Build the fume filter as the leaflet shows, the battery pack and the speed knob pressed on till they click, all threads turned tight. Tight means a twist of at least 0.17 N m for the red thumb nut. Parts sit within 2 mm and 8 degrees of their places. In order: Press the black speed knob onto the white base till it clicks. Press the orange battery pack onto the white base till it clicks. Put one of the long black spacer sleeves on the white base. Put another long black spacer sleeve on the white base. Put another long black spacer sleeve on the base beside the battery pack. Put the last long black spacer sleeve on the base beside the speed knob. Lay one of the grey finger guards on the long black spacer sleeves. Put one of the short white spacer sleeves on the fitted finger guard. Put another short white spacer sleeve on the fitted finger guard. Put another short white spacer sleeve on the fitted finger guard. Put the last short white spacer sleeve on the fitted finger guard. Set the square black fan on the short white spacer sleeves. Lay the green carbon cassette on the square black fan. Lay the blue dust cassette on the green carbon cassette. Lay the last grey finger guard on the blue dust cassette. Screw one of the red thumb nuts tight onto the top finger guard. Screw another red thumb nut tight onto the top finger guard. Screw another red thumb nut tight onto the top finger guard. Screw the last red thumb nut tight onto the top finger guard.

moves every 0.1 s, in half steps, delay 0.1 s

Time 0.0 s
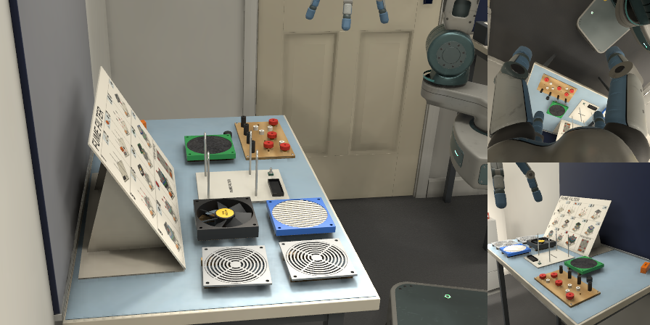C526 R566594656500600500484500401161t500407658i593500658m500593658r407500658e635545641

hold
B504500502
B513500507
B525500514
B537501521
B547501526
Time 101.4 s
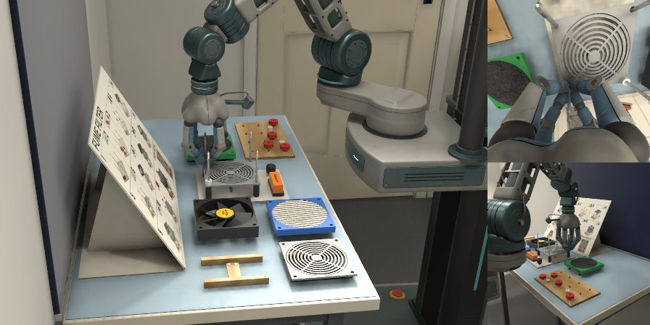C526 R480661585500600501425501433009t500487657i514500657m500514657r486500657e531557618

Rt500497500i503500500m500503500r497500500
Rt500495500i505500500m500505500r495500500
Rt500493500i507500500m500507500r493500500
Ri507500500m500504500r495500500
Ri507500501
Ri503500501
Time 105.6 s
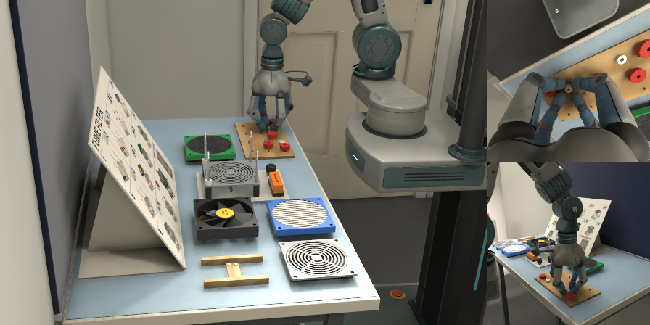C526 R520669655500600500411500455024t500479657i522500658m500521658r479500657e566548655

hold
Rm500501500
Rt500504500i496500500m500495500r504500500
hold
R501504502i496500500
Rt500504500i496500500m500495500r504500500
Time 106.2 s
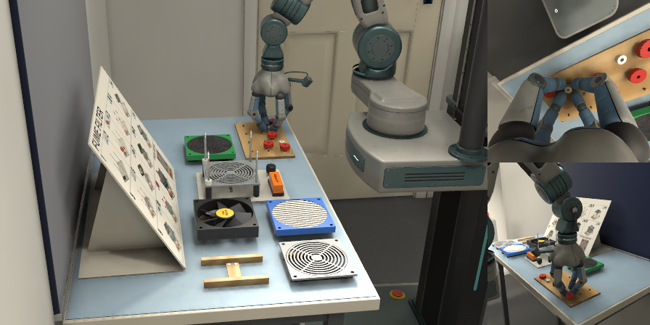C526 R520669655499600500411499455018t500481657i519500657m500518657r481500657e566548655

Rt500504500i496500500m500495500r504500500
Ri496500500m500495500r504500500
Ri496500500m500498500r504500500
Rt500499500i501500500m500501500r502500500
R503506501501502497500t500503499i496500498m500495498r504500498
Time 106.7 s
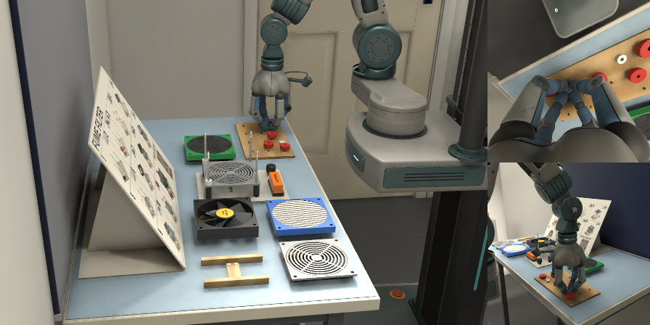C526 R519669655499600500411499454010t500485657i515500658m500514658r485500658e566548655

Rt500506497i491500495m500490495r508500495
R503504501
hold
hold
R503488498500498500500
R502468492500496500500
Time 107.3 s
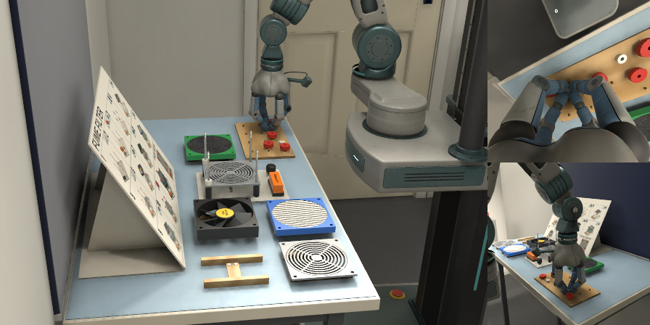C526 R520669655500600500411500455008t500486657i514500657m500513657r487500656e565548655

R498436471500490500500
R492414449501482497500
R490406428501472497500
R487408411500466500500
R488418399500462500500
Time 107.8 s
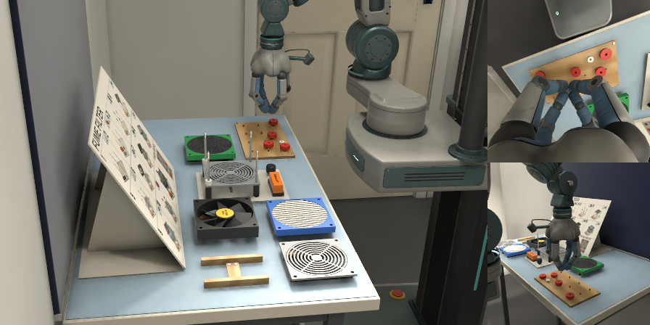C526 R518650643500600500419500441008t500486657i514500657m500513657r487500656e577545653

R487432390499458498500
R487456382499456498500
R486480375499454498500
R485494374499454498500
R484498376499454498500
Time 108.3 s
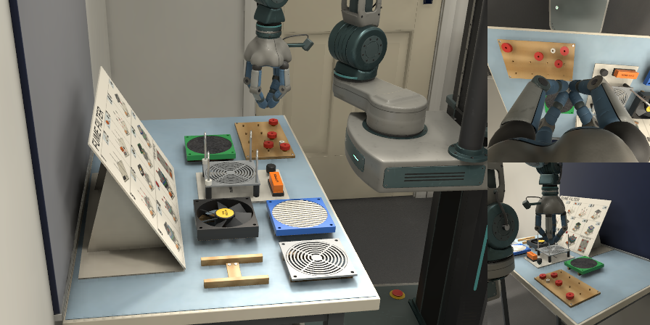C526 R515637613500600501448501415008t500486657i514500657m500513657r487500656e573545649

R487500377498454501500
R487500377498454501500
R485500378498454501500e444514428
R484500381498454501500e447518424
R488500392498458501500e456518429
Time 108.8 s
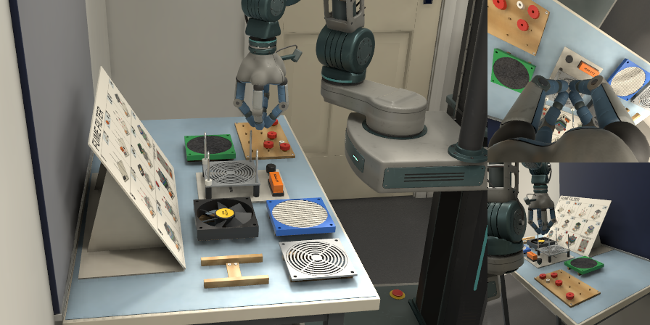C526 R511637580500600501488501401008t500486657i514500657m500513657r487500656e556547633

R489500406498466501500
R494502435498476501500
R496502463498486501500
R498508485
R498514497
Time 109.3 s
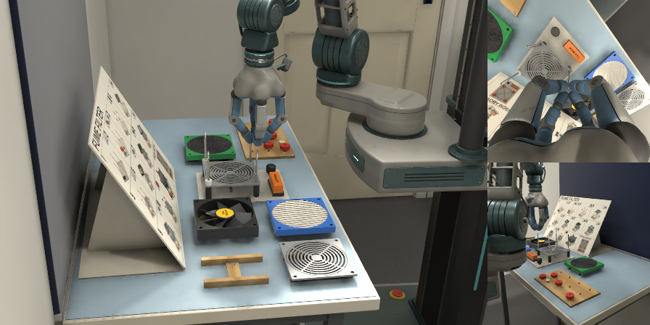C526 R509638561500600500512500401008t500486657i514500657m500513657r487500656e548550618

R501512502
hold
R500500500
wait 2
R501502502
R502504503
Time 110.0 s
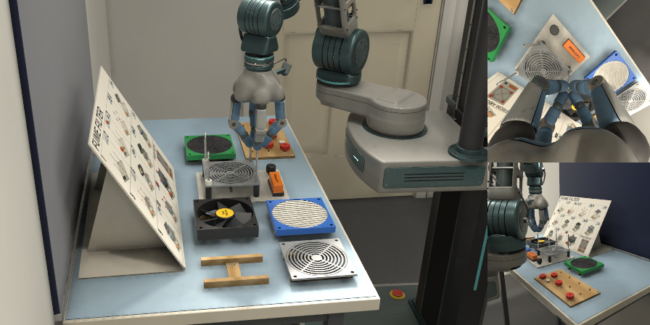C526 R509640561500600500512500401008t500486657i514500657m500513657r487500656e547550618

R501508502
R500512500
R500514500
R500510500
R501506502
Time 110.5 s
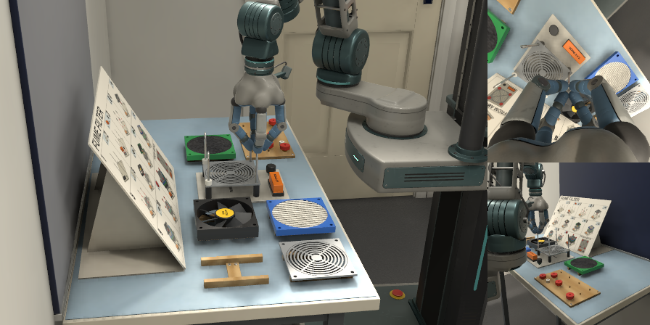C526 R509642561500600500512500401008t500486657i514500657m500513657r487500656e547551617

hold
R500500500
hold
hold
R500508500r506500497
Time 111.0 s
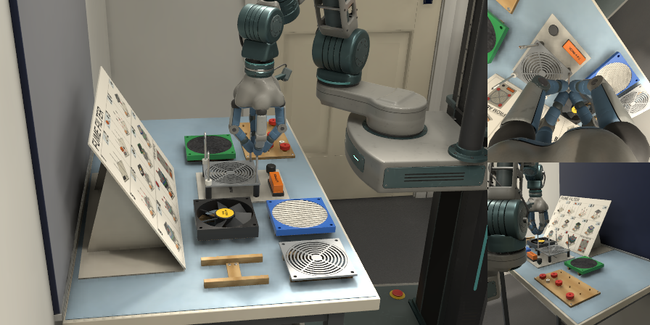C526 R509643562500600500512500401008t500486657i514500657m500513657r487500656e547551617

R500520500
R500540500
R500554500
R498564501
R498560501
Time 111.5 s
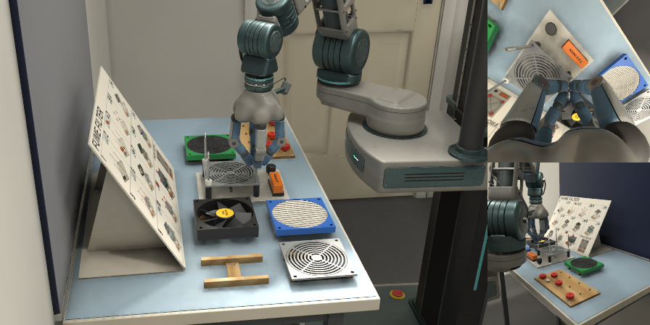C526 R509652562500600500512500401008t500486657i514500657m500513657r486500656e545552615

R499546503500500500500
R500528500t500504498i494500497m501493497r505500498
R500512500t500501499i498500499m500498499r502500499
Rt500499500i501500500m500501500r499500500
Rt500497500i503500500m500503500r497500500
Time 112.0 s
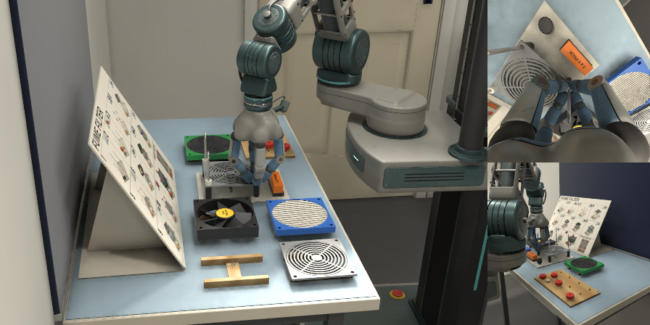C526 R509661562500600500512500401010t500485657i515500657m500514657r486500657e542555611

Rt500495500i505500500m500505500r495500500
Rt500494500i506500500m500508500r494500500
Rm500506500
hold
Rm500501500r498500501
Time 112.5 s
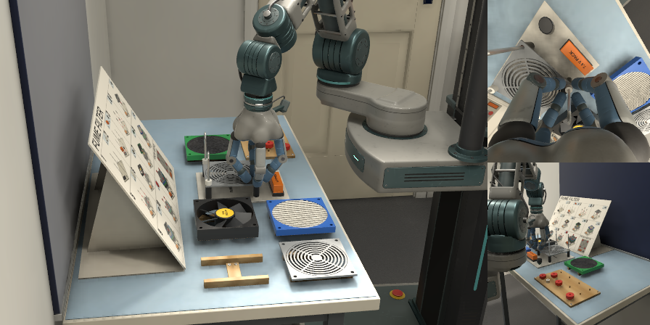C526 R509661562500600500512500401023t500479657i521500657m500521657r480500657e543555611

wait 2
R500486500
R500466500
R500438500
R500416500
R500408500
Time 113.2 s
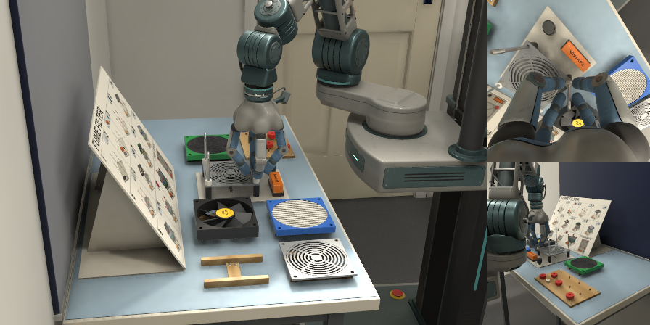C526 R509654562500600500512500401024t500478657i522500657m500522657r478500658e544553614

R499418503r501500500
R501446506t500502499i496500498m500495498r506500498
R504472516502504499500t500502501i498500501m500498500r502500500
R509490541500512500500t500502499i497500499m500496498r504500498
R516498566500518500500t500504498i493500497m500493497r507500497
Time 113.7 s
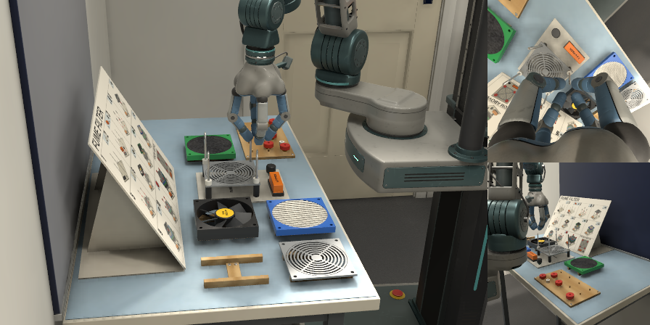C526 R509636563500600500511500401021t500479657i520500656m500519657r482500657e549549620

R524500592500522500500t500500501i501500501m500501501r499500501
R527500606499526498500t500499501i502500501
R530500616501530497500r495500502
R531502618502530499500
R530514616502530499500
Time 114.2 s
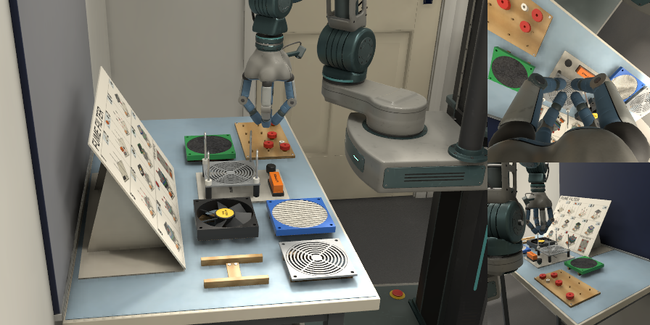C526 R515636588500600500489500401020t500480657i519500657m500519657r481500657e561546638

R529530614502528499500
R528552608502528499500
R525570598500526500500
R522582589500522500500
R520582578502520499500e503504494
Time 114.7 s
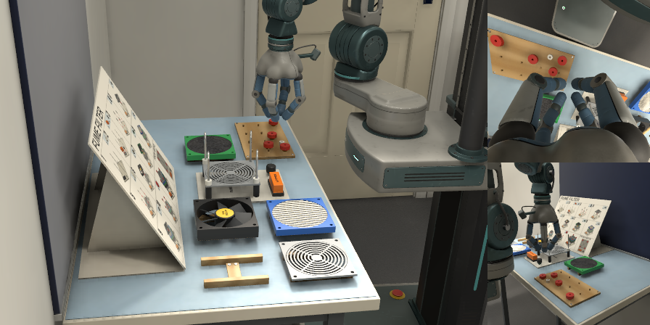C526 R523647617500600500463500407021t500480657i520500657m500520658r480500657e576545651

R516566557502514499500e497508490
R513544536501510502500e496510493
R503522517
hold
hold
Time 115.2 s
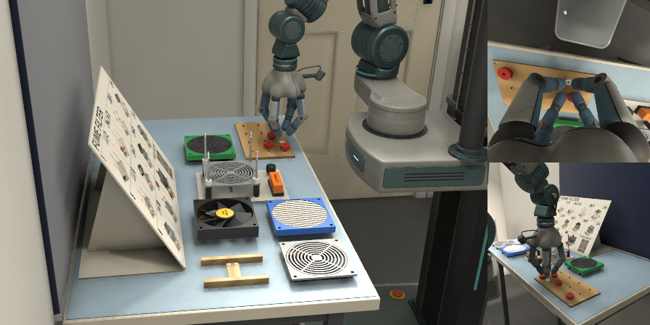C526 R527662631500600500453500412021t500480657i520500657m500520658r480500657e575547650

hold
R499510498
R499520498
R499530498
R500534500
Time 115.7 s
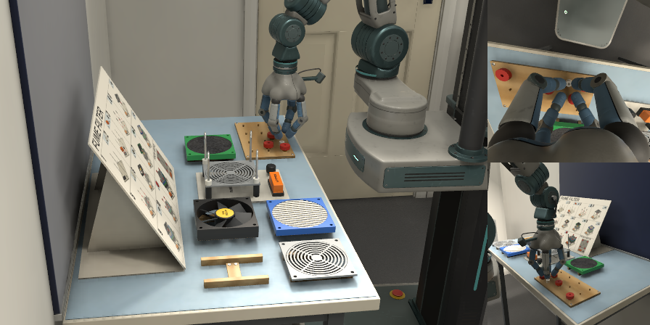C526 R527664631500600500453500412021t500480657i520500657m500520658r480500657e574547649

R500528500e483512491
R500516500e494510494
R501506502500500500500e498506497
R501504502
hold
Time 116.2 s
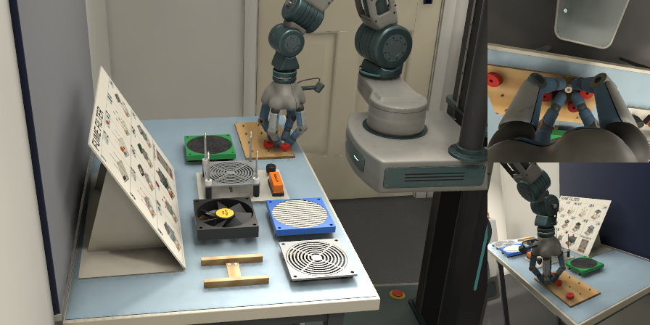C526 R526669631500600500453500412020t500480657i520500657m500519657r480500657e570549647

Rt500504500i496500500m500496500r504500500
hold
Rt500504500i496500500m500495500r505500500
Rt500504500i496500500m500495500r505500500
Rt500504500i496500500m500495500r504500500
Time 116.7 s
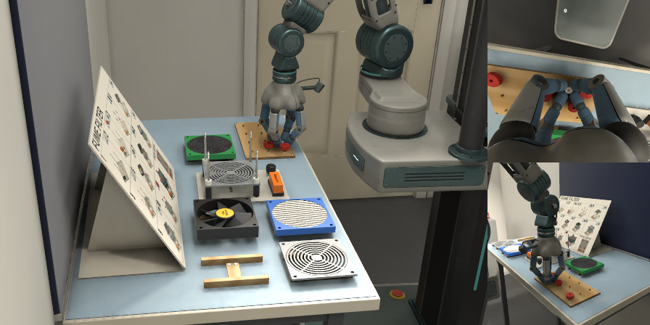C526 R526669631500600500453500412013t500484657i516500657m500516657r484500657e570549647

Rt500502500i496500500m500498500r505500500
Rt500501499i497500498m500497498r503500498
Rt500504497i493500496m500492496r507500496
Rt500506497i491500495m500490495r509500495
Ri492500496m500491496
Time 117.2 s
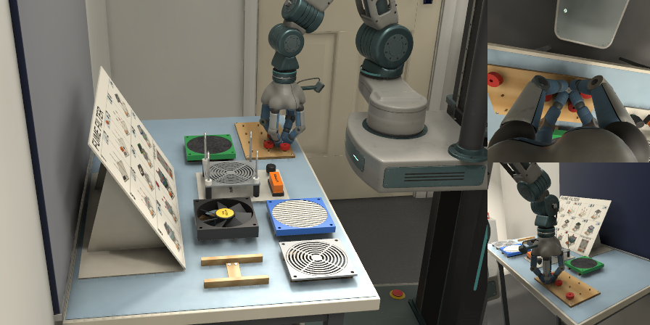C526 R526669631500600500453500412009t500486657i514500657m500514657r486500657e570549647

Rt500505498m500492496r508500496
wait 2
R499490498
R499472494500504500500
R490442478500514500500
R479418459500524500500
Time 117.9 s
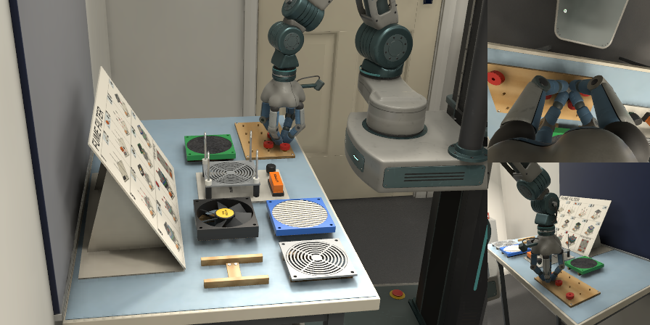C526 R526667630500600500452500412009t500486657i514500657m500513657r487500657e572548648

R469410440500534500500
R464412426499542498500
R460414419499548498500
R458418416502550499500
R456426412500552500500
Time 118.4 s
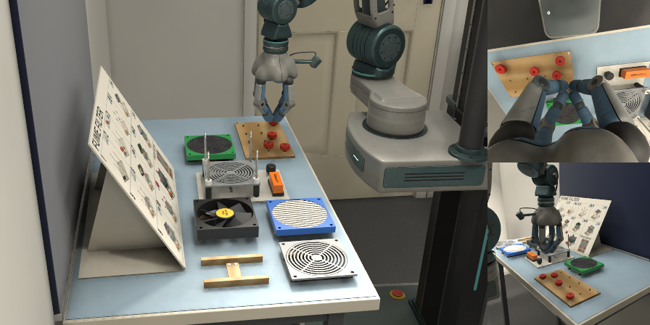C526 R518644614500600500426500432009t500486657i514500657m500513657r487500657e574546647

R456440408500554500500
R459462413499550498500
R463486425500544500500
R475514450500530500500e464518465
R486534471498518501500
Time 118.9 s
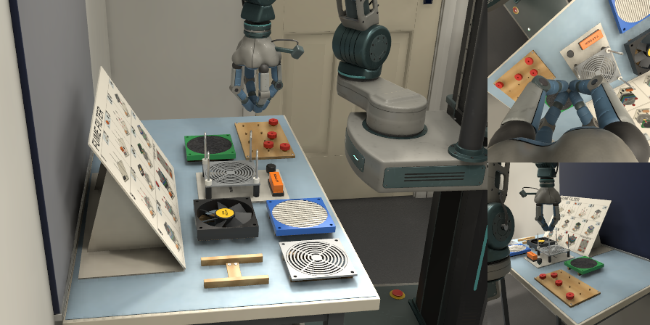C526 R508631592500600501404501472009t500486657i514500657m500513657r487500657e560548637

R495540487
R498534497
R500520500
R501506502
hold
